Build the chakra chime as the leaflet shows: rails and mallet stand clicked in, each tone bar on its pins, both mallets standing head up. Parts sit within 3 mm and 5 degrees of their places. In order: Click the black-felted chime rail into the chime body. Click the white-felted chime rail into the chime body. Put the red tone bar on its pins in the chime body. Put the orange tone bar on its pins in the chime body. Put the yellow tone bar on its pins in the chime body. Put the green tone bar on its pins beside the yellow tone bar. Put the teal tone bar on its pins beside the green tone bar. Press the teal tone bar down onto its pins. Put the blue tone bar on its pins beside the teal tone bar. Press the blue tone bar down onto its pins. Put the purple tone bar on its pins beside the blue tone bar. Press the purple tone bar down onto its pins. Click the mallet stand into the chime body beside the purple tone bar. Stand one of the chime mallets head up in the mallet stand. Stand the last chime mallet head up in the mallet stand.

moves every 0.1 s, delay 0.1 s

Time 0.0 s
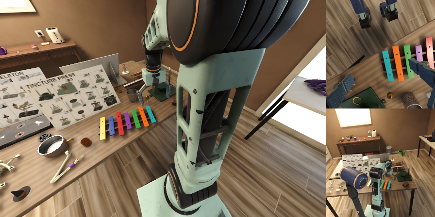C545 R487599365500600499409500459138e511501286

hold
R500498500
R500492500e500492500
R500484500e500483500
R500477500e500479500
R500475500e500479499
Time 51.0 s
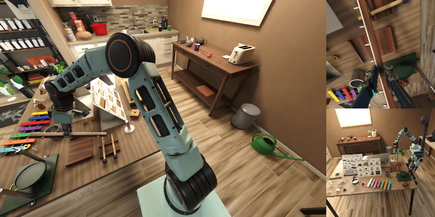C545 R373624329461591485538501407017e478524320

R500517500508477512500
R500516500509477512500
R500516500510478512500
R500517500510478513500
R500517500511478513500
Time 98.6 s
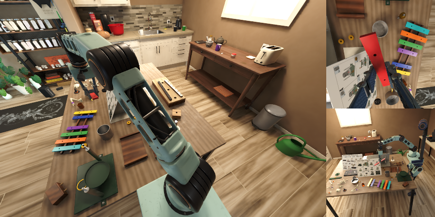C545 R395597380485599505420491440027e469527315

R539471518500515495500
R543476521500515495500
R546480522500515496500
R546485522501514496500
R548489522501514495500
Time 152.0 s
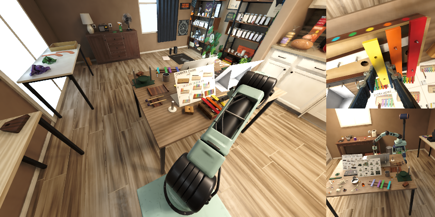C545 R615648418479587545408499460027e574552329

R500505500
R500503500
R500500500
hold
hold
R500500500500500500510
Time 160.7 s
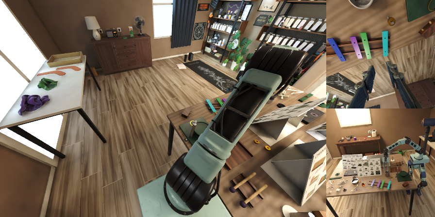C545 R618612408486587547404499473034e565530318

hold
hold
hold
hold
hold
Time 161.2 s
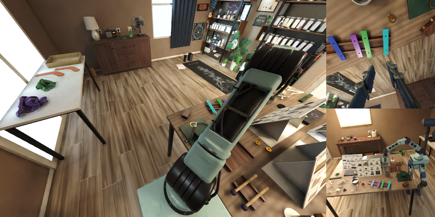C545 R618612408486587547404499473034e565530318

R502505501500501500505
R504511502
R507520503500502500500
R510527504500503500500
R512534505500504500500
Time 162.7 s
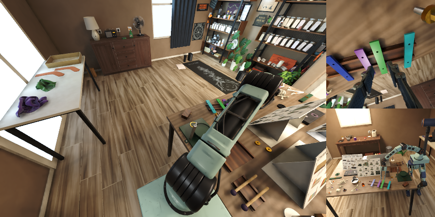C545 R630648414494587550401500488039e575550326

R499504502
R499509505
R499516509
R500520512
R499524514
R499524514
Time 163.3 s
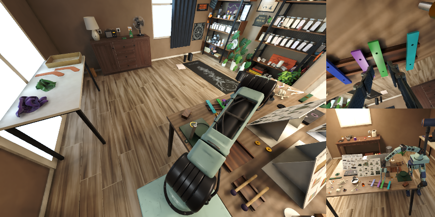C545 R629654418494587549401500488039e576555329

R499520512
R499514509501501500500
R500509506
R500505503
hold
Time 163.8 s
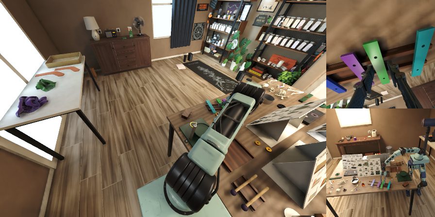C545 R629664423494587550401500489039e577565333

hold
hold
R500500500500500500461
hold
hold
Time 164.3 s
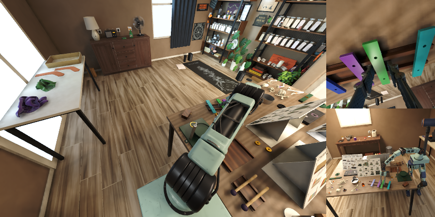C545 R629665424494586550401500489029e577566333

hold
hold
hold
hold
hold
R500496498
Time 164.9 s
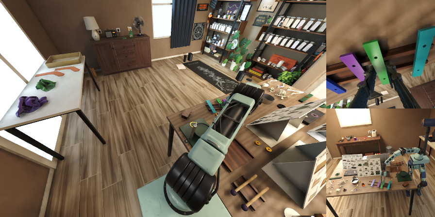C545 R629665424494586550401500489027e577566333

R500490496
R500479493500499500500
R499469491500498500500
R496459490500497500500
R494453490499497500500
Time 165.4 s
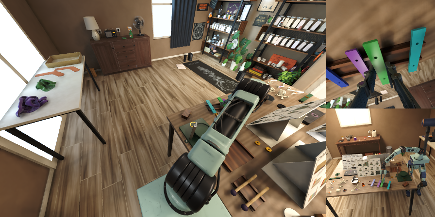C545 R629656421494586550401500488027e576558330

R492449491499497500500
R490449492499496501500
R489449492499496501500
R489449493500496500500
R488448493500496500500e486477492
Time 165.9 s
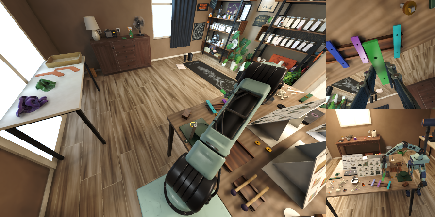C545 R624626416491587549402500481027e568538322

R488449493499496501500
R487448494499496501500
R488449494500496500500
R489455494500497500500
R490462495500497501500
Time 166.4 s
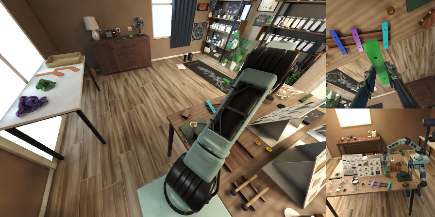C545 R618601412487587548403500474027e563529319

R493473497
R496483499500499500500
R498492500500499500500
hold
hold
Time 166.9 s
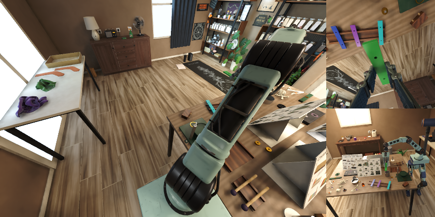C545 R614587411486587547404500471027e561526317

hold
hold
B498501500
B493502502
R500499499 B487505503
B480508505
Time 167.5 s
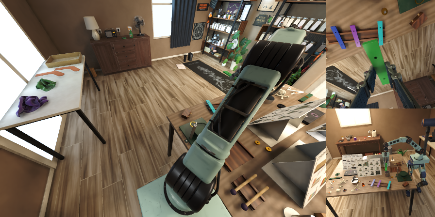C545 R614588411485587547404499471027e561526316

B473510507
B467512509
B461514510
B456516511
B451518512
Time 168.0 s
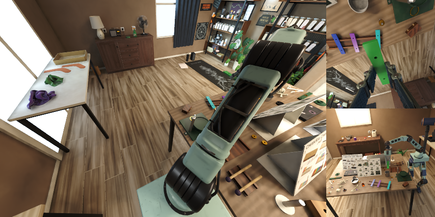C545 R614588411485587547404499471027e561526314

B447520513
B443521514
B439522515
B437522516
B435523517
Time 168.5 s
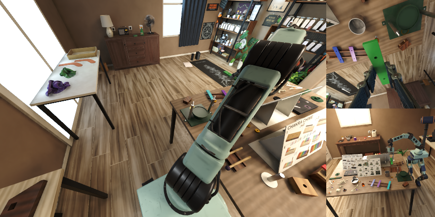C545 R614588411485587547404499471027e561526313

B434524517
B433524516
B433524516
B435524516
B436523516
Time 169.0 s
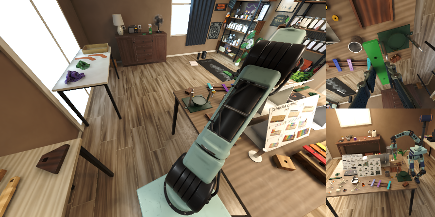C545 R614588411485587547404499471027e561526313

B439522516
B442521515
B446519514
B450518512
B455517511
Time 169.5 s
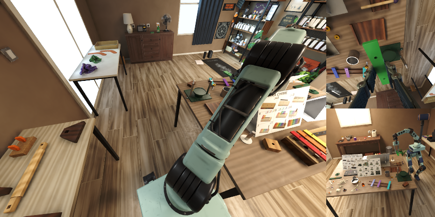C545 R614587411485587547404500471027e561526314

B460515510
B466512509
B472510507
B479508505
B485506504
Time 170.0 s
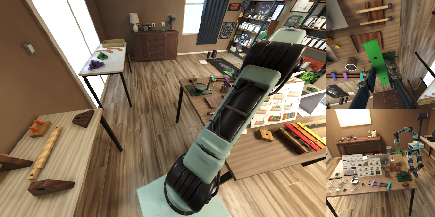C545 R614588411485587547404499471027e561526316

B492503502
B495500501
B491497500
B481493500
B470488500
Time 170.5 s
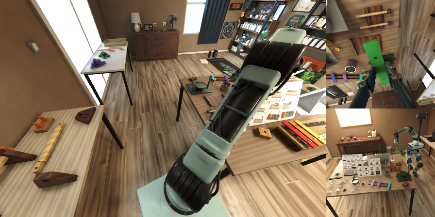C545 R614588411485587547404500471027e562526315

B460485501
B452482501
B446480501
B442478500
B440477500
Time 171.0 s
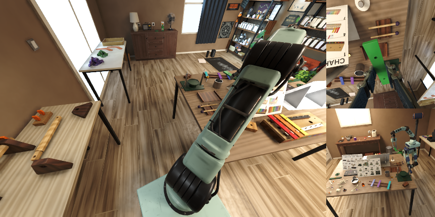C545 R614588411485587547404500471027e563526314

B439477501
B441477501
B444479501
B450481501
B457484500
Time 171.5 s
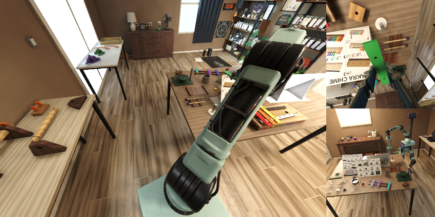C545 R614588411485587547404499471027e561526317

B467487500
B476491500
B486495500
B495497500
B500495497
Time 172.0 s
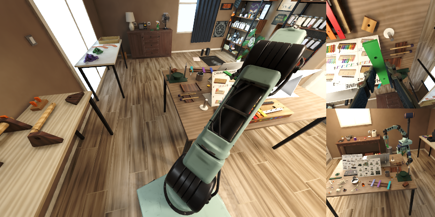C545 R614588411485587547404499471027e561526317

B500490491
B498484486
B497478482
B496473478
B495469474
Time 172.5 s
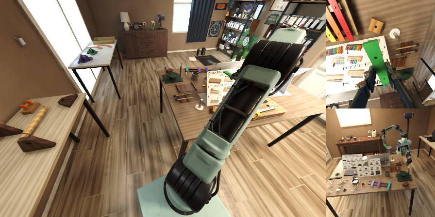C545 R614587411485587547404500471027e561526317

B495468472
B495466471
B495465471
B495466471
B495468473
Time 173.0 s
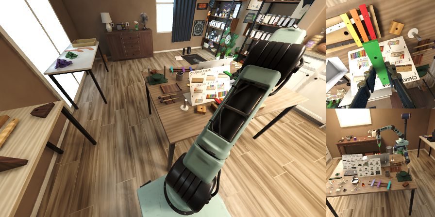C545 R614587411485587547404499471027e561526317

B496471475
B497475478
B497480482
B498484487
B499490492
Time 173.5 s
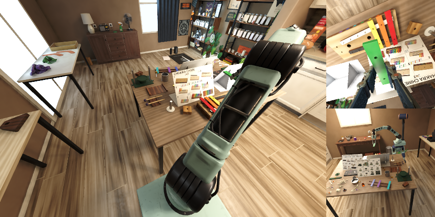C545 R614588411485587547404499471027e562526317

hold
hold
hold
hold
hold
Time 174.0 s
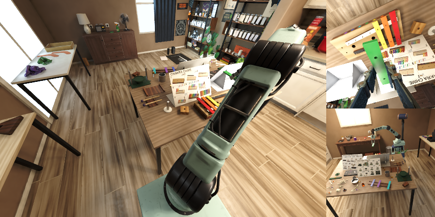C545 R614587411485587547404500471027e561526317

R500505501
R500513504500499500500
R501524507500498500500
R502533509500498500500
R502542511501497500500
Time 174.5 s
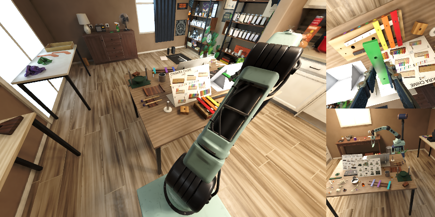C545 R615595413484587547405499469027e563530319

R502548512501497500500
R502550512500497500500
R502550512500497500500
R502550511500497500500
R502549510501497500500
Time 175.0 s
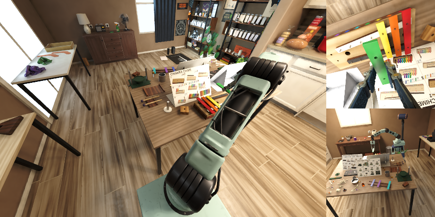C545 R615622419481587546407499463027e570544327

R501544508501497500500
R501537506
R501527504500499500500
R500517503500499500500
R500507501
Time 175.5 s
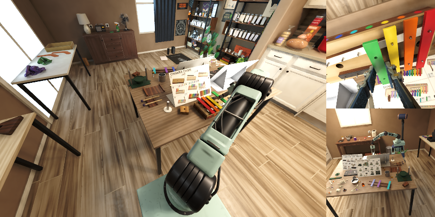C545 R616643423478587545409498460027e574555330

hold
hold
hold
R500502500
R500504501
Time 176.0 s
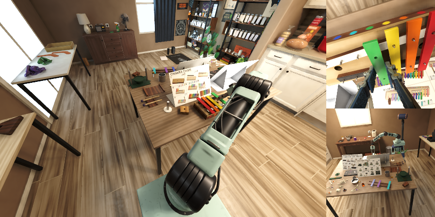C545 R616644423479587545409499459027e574555330

R500506501500499499500
R499507501
R499509500
R500509500
R501508499
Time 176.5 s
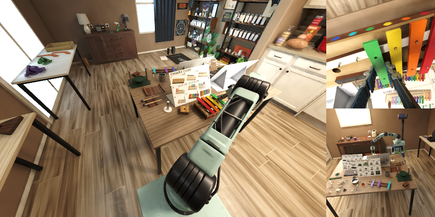C545 R616647424479587545409499458027e574557331

R500505500
R500502500
hold
hold
R500500500500500500510
R500500500500500500507
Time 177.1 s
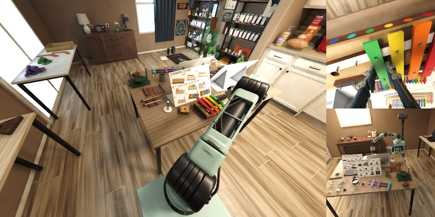C545 R616650424479587545409499458027e575558331

hold
hold
R500498500
R500494500
R499486499500501500500
